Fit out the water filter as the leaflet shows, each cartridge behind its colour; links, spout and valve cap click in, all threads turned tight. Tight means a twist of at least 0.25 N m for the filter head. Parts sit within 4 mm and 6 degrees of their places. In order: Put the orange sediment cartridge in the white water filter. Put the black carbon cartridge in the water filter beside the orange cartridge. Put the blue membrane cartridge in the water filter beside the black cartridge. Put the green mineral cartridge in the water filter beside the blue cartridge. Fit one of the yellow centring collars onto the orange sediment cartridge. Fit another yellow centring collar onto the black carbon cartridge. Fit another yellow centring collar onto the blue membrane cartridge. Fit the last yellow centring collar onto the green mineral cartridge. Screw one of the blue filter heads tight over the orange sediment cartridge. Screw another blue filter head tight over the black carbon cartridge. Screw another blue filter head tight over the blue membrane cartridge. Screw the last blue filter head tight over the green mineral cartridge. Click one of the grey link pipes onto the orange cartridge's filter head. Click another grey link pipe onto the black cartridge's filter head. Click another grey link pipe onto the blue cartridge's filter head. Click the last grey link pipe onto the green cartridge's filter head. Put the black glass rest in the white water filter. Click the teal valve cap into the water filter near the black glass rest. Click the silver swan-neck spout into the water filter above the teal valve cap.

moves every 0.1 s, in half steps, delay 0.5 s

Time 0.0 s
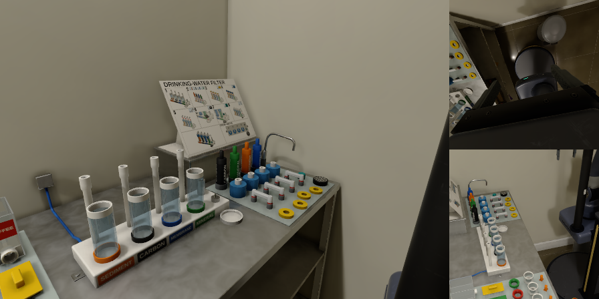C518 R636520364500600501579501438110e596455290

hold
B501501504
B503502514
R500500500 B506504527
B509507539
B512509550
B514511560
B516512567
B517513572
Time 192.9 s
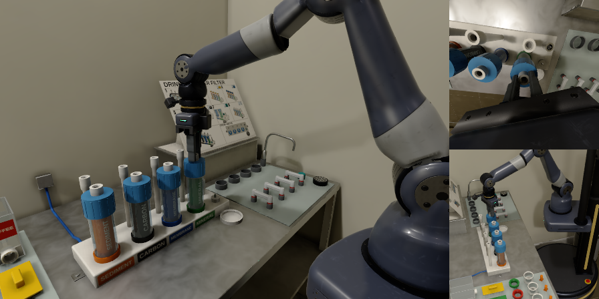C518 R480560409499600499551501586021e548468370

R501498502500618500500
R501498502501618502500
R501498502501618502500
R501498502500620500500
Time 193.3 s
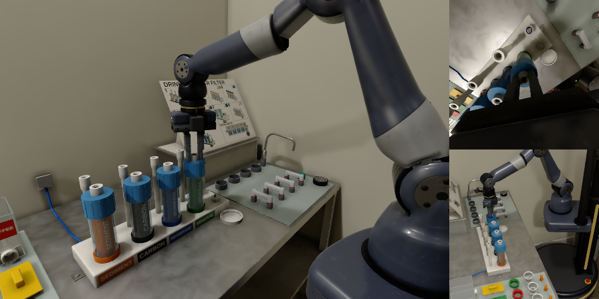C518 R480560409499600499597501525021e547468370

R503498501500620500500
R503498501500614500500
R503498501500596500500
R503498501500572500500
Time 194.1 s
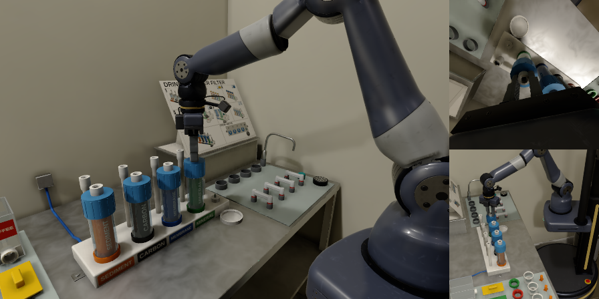C518 R479561409499600499507500400021e547468371

R503498501500496500513
R503498501500472500500
R502498499500442500500
R502500499500414500500
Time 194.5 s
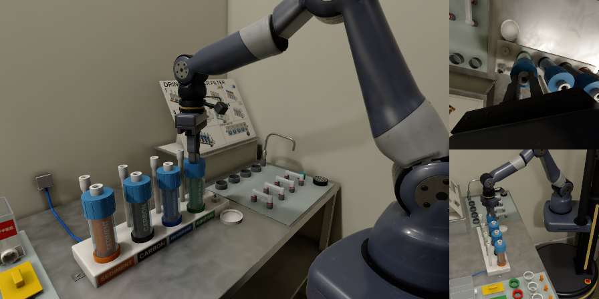C518 R479561409499600499481499402021e547468371

R502500499500392500500
R504498499500384500500
R504498499500382500500
R502498499500384500500
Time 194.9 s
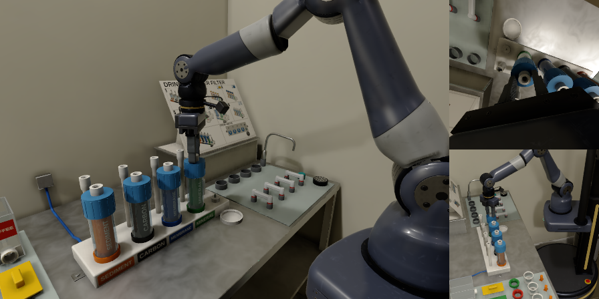C518 R479560409499600500495500400034e547468371

R502500499500382500500
R502498499500382500500
R503498501500382500500
R503498501500382500500
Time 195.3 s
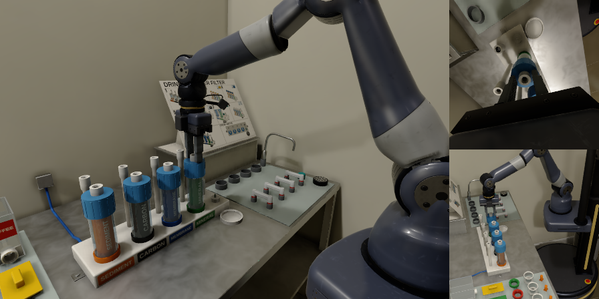C518 R480560409499600500569500428034e547468371

R502498499500382500500
R502498499500382500500
R504498499500384500500
R504500499500384500500
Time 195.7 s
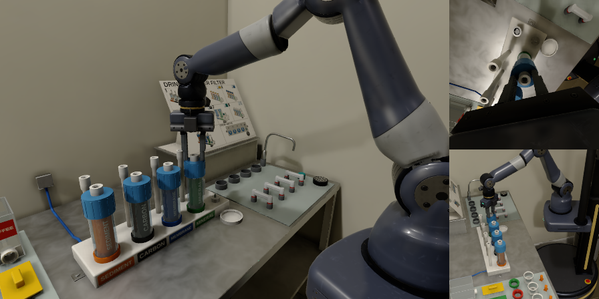C518 R479560409499600500598501520034e547468371

R502500499500382500500
R503498501500382500500
R503498501500382500500
R502498499500382500500
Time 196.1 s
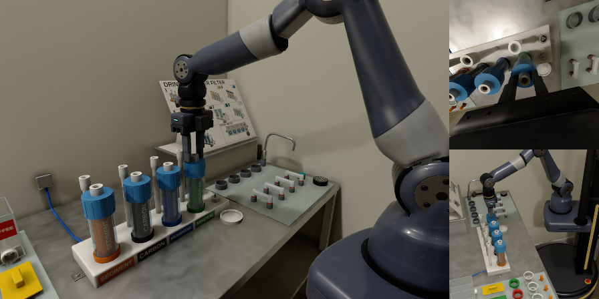C518 R479560409499600500556501583034e547468371

R502498499502386499500
R502498499502404499500
R502498499500432500466
R502500499500488500500
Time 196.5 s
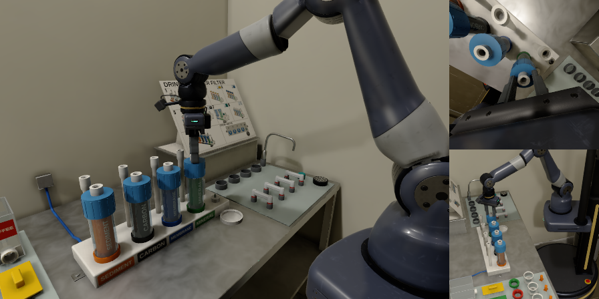C518 R480561409499600499470500595034e547468371

R504500501500544500500
R500500500501584502500
R500500500501608502500
R500500500501616502500
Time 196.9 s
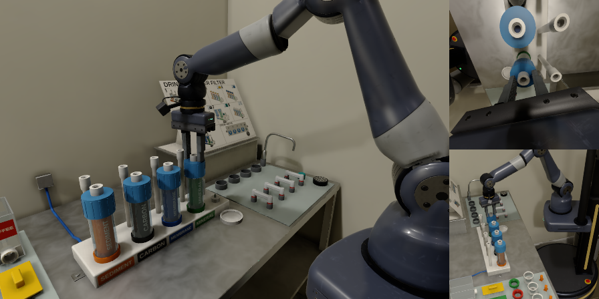C518 R479560409500600500412500547034e547468370

R501500502501618502500
R501500502501618502500
R501500502501618502500
R501500502501618502500
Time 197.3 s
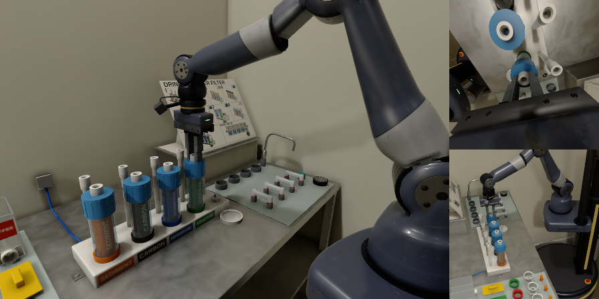C518 R480561409500600500436500577022e547468370

R501500502503618501500
R501500502503618501500
R501500502503616501500
R501500502503616501500
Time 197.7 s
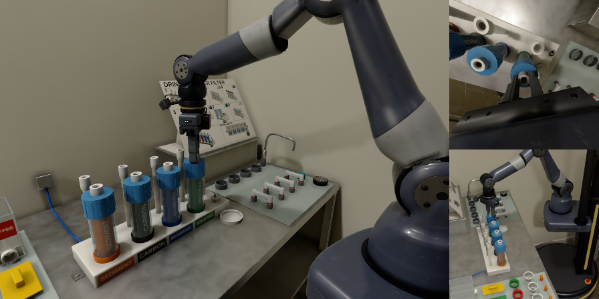C518 R480561409500600499531501595022e547469371

R501500502503620501500
R501500502502620499500
R501500502502618499500
R501500502502618499500
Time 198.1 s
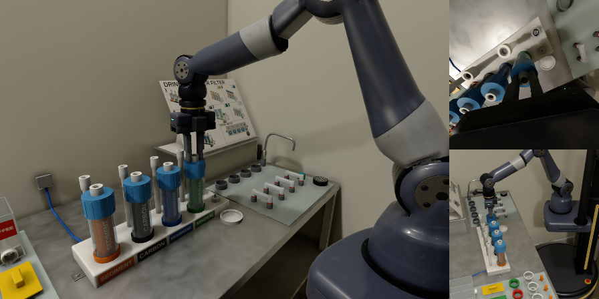C518 R480561409499600499589501546022e547469371

R501500502502616499500
R501498502500602500500
R500498500500588500500
R501500502501572502500
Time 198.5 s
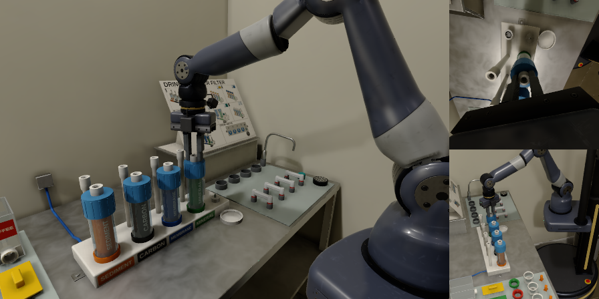C518 R480561409499600499587500450022e547468371

R503500501501560502500
R503500501500556500500
R503500501500556500500
R503500501500538500500
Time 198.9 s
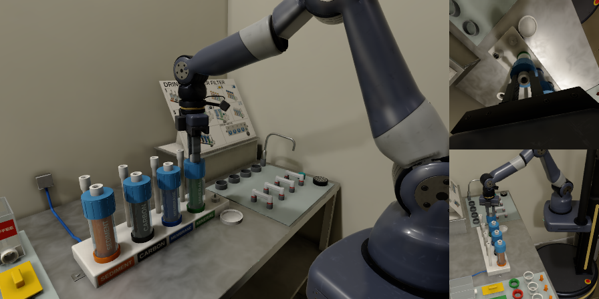C518 R480561409500600499528499404022e547469371

hold
hold
R503500501500504500514
hold
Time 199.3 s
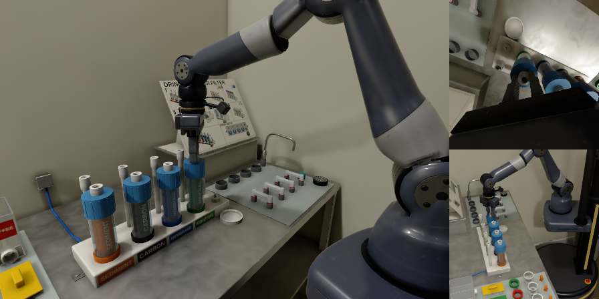C518 R479561409499600499493499400022e547468371

hold
hold
R502494499
R502478499
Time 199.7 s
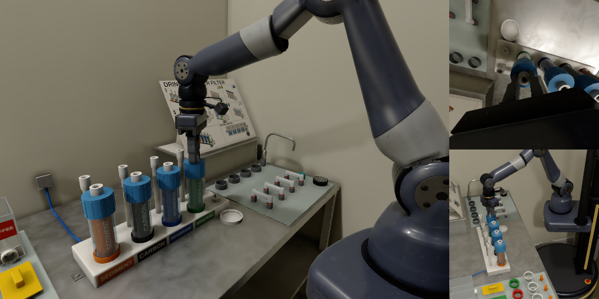C518 R480561409499600499483499401022e547468371

R508460499500496500500
R536456501500478500500
R567464506500456500500
R582492507500434500500
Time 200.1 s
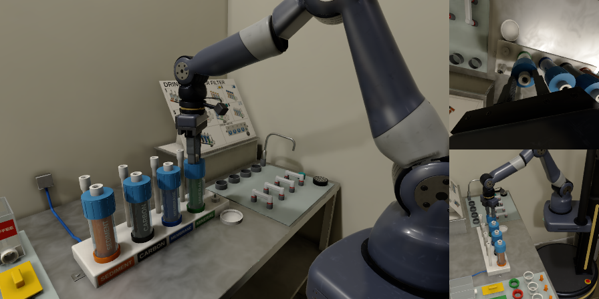C518 R480561409499600499481499402036e547468371

R583520509500418500495
R575536509500412500500
R565538513500410500500
R559540512500410500500
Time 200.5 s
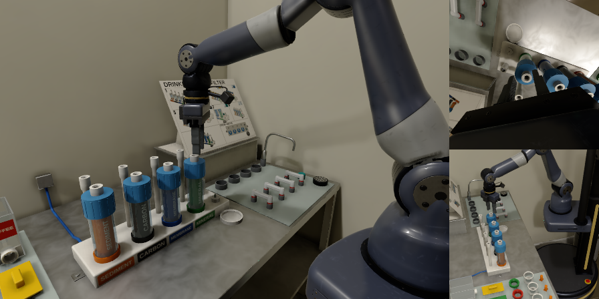C518 R485554410499600499493499400036e551466369

R556540516502412499500
R552540519502410499500
R551542521500410500500
R550544524500412500500
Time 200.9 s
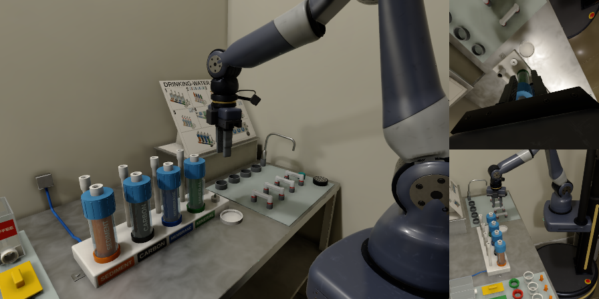C518 R503559412499600499559500419031e563461367

R547544529500412500500
R546546531501412497500
R545552536502412499500
R541556537500418500500
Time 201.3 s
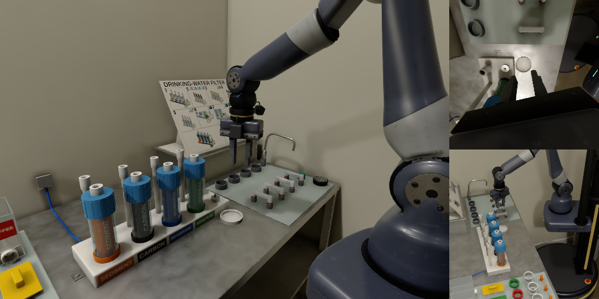C518 R514569416499600500597501474031e565461369

R539556536500426500500
R530548528500446500500
R520534517502468499500
R509518508502486499500
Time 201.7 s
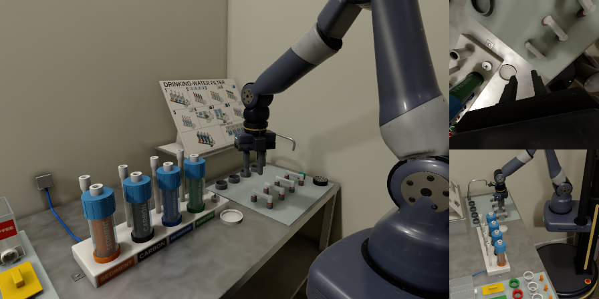C518 R523578422499600500595501532031e565462374

hold
hold
hold
hold
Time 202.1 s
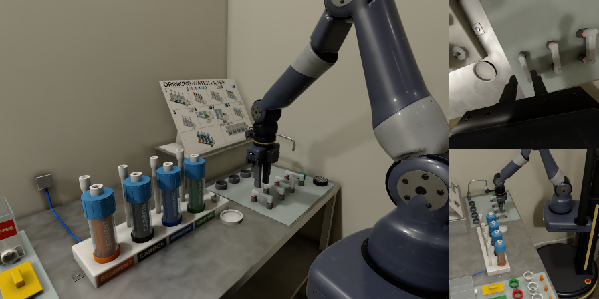C518 R530589429499600499570501572031e563467383

hold
R500500500
hold
R499498498
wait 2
R502512499
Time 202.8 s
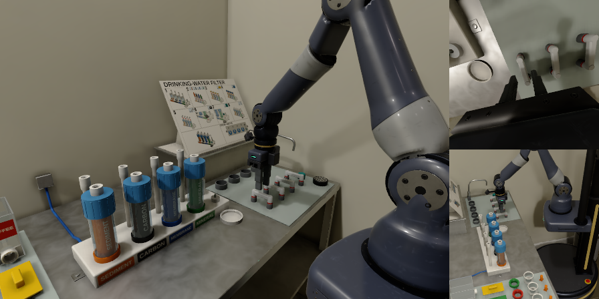C518 R531591429499600500567500574031e563468385

R502526499
R502534499
R502534499
R502530499
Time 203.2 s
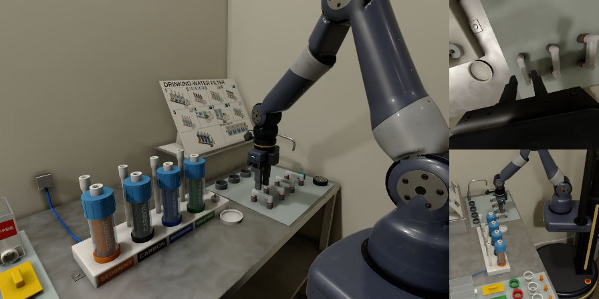C518 R531591429499600500567500574031e562468385

R502522499
R502510499
hold
hold
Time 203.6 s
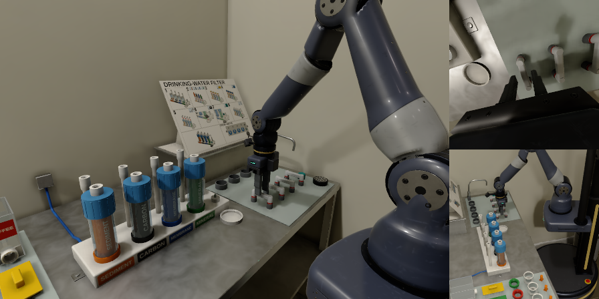C518 R531597429499600500567500574031e561470388

R502498499500500500468
hold
hold
hold
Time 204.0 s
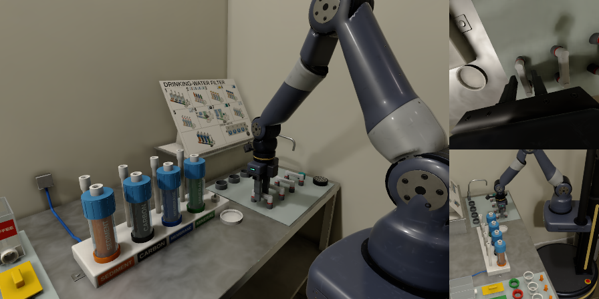C518 R531601429499600500567500574031e559472391

hold
hold
hold
hold
R500484500
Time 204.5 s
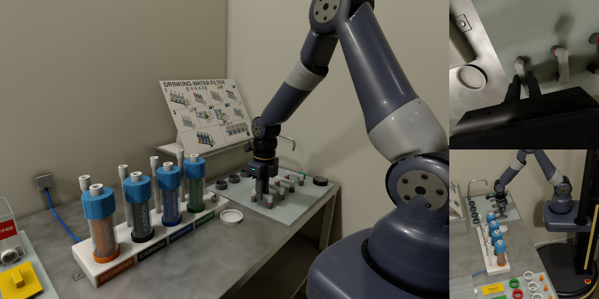C518 R531601429499600500567500574013e559472390

R499466496
R493450479
R485440459
R472434433
R461436414
R455442405
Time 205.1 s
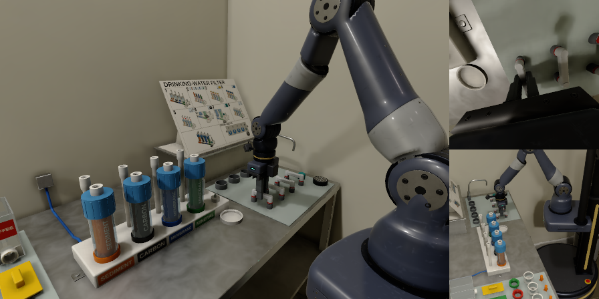C518 R531598429499600500567500574012e560470388

R448446403
R441448408
R435448410
R427448418
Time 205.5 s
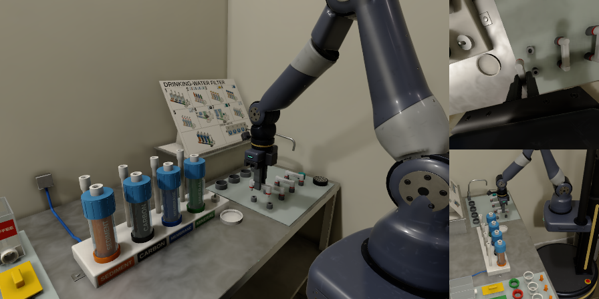C518 R526585418499600501567500574012e564462374

R419448425
R411448434
R407450442
R402452450
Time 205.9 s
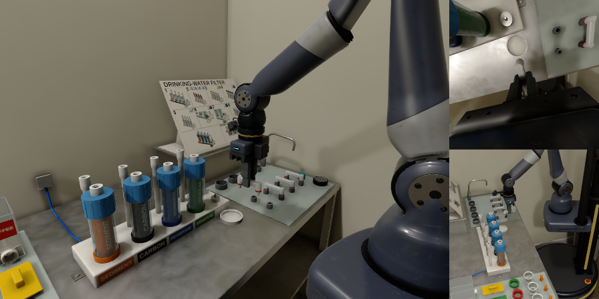C518 R515575400500600501567500574012e566459363

R396452458
R394452465
R393454469
R391458474
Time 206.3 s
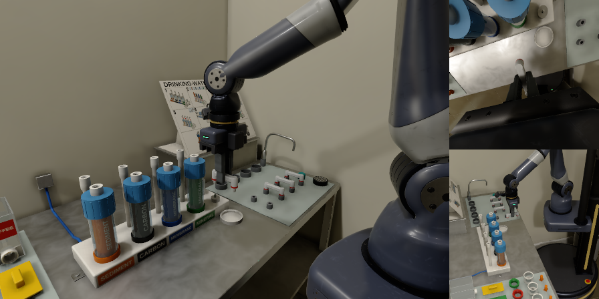C518 R495562381500600500567500574012e562459356

R388460479
R385466483
R386478486
R395500488
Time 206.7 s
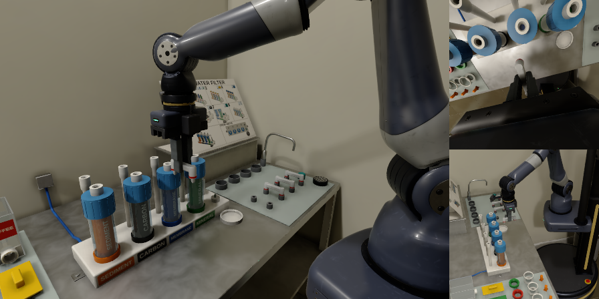C518 R475552373500600500567500574012e552463355

R415520492
R448532496
R479534499
R497516499
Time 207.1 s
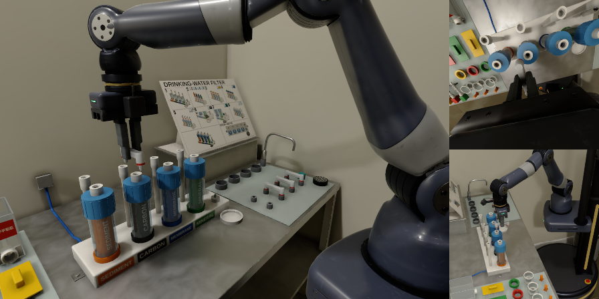C518 R450544368500600499567500574012e533474355

R502504499
hold
hold
hold
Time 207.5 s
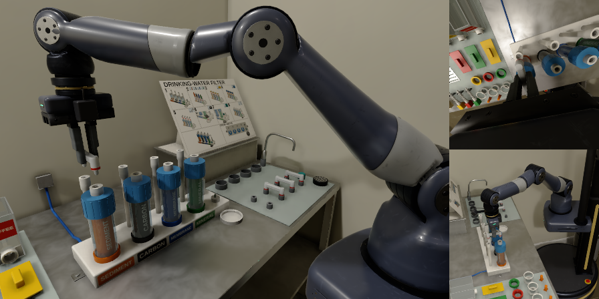C518 R431548366500600499567500574012e515493356

hold
R504498501
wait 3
R503508501
R503520501
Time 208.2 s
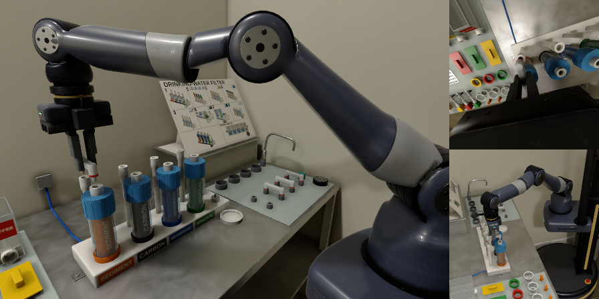C518 R430550366500600499567501574012e515494356

R502524499
R502524499
R502526499
R502526499
R502536499
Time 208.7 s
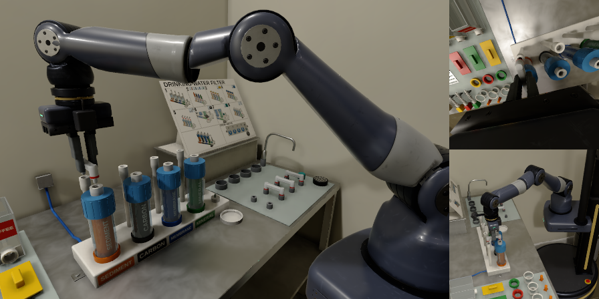C518 R431551366500600499567501574012e515494356

R502544499
R502546499
hold
hold
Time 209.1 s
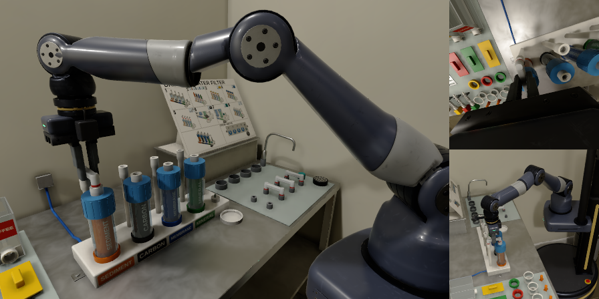C518 R431555366499600499567501574012e515494356

R504530499
R504514499
R504504499
R504496499
R504494499
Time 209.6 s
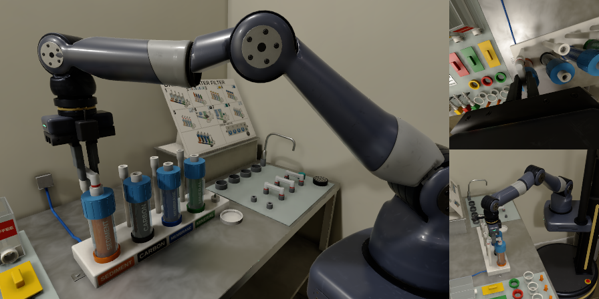C518 R431555366499600499567501574012e515494356

hold
hold
R504498499500500500500
hold
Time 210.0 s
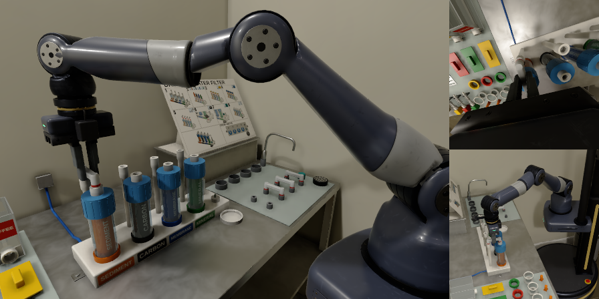C518 R431555366499600499567501574012e515494356

hold
hold
hold
hold
hold
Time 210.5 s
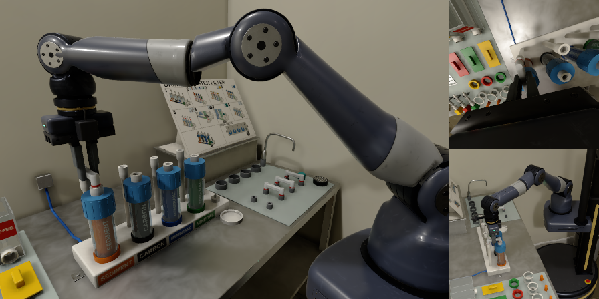C518 R431555366499600499567501574012e515493356

hold
R502498499500500500516
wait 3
R504494501
R504476501
R509456501
R529440512
R555440526500500500503
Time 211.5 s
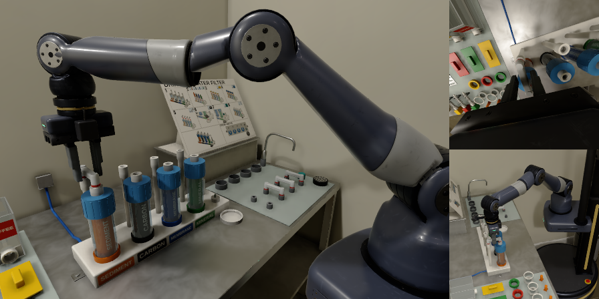C518 R431555366499600499567501574028e515493356

R584468540
R604502548
R612524554
R610536553
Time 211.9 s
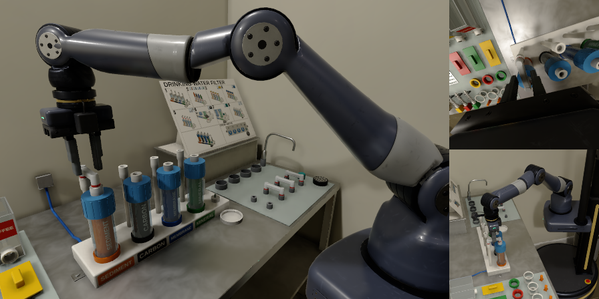C518 R431550366499600499567501574028e516492356

R608540553
R606542556
R605542558
R603542559
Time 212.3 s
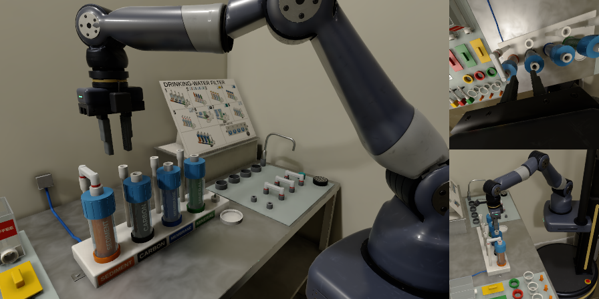C518 R448544375499600499567501574028e531476358

R603542563
R601542566
R599542567
R598542569
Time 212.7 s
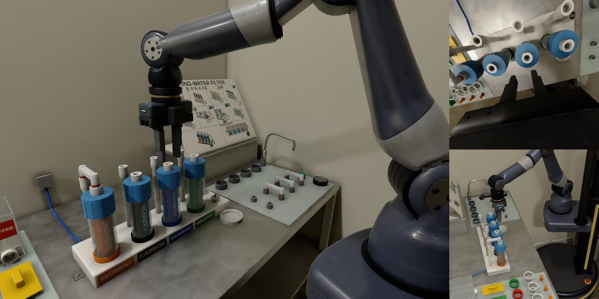C518 R471553387499600499567501574031e547466361

R592542571
R591542573
R590544576
R589544579
